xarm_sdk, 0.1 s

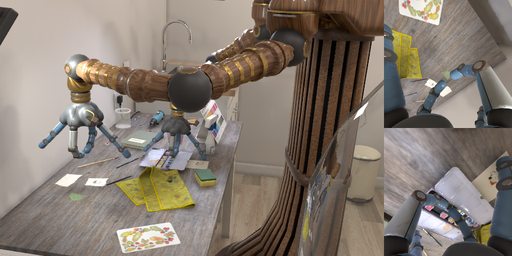R 471 -175 15, 6 12 -99, 15 98 12, 9, tips 0 -14 163, 137 0 165, 0 15 163, -137 0 165. L 723 337 220, 0 0 -100, 17 99 0, 20, tips 0 20 163, 146 0 157, 0 -20 163, -146 0 157. Base. Camera 342 1566 749, 3 -95 -33, -100 -4 3
right.set_servo_cartesian([470.9, -175.0, 15.1, 172.9, 2.2, 170.9])
right.set_gripper_position(41)
right.move_thumb(0.0, -13.6, 162.9)
right.move_index(136.6, 0.0, 164.7)
right.move_middle(-0.3, 15.3, 163.0)
right.move_ring(-137.1, 0.0, 165.3)
left.set_servo_cartesian([722.5, 337.5, 220.0, -179.8, 0.2, 170.4])
left.set_gripper_position(89)
left.move_thumb(0.0, 19.9, 163.2)
left.move_index(146.1, 0.0, 157.3)
left.move_middle(0.4, -20.0, 163.3)
left.move_ring(-146.2, 0.0, 157.5)
base.move(0.0, 0.0, 0.0)

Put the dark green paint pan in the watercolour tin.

right.set_servo_cartesian([472.4, -173.0, 15.4, 176.7, 0.8, 171.5])
right.set_gripper_position(27)
right.move_thumb(0.0, -12.8, 162.1)
right.move_middle(-0.1, 13.3, 161.7)
right.move_ring(-140.3, 0.0, 162.5)
left.set_servo_cartesian([722.9, 337.8, 219.6, -179.8, 0.2, 170.4])
left.move_thumb(0.0, 20.0, 163.1)
left.move_middle(0.4, -20.1, 163.3)
left.move_ring(-145.6, 0.0, 157.0)
